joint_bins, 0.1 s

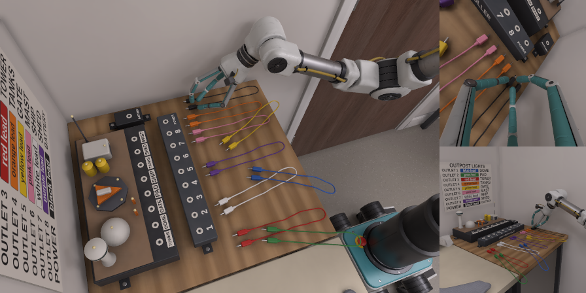R joints 6 24 17 100 24 -73 58, 588 -547 38, 62 -10 -78, 24 -92 31, 20, tips 0 -16 199, 14 8 200, -14 8 200. Torso joints 422. Base. Camera 756 39 802, -20 -47 -86, -95 32 5

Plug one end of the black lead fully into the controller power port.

128 131 129 123 136 133 120 29 128 128 128 128 128 128 128 128 128 128 128 128 128
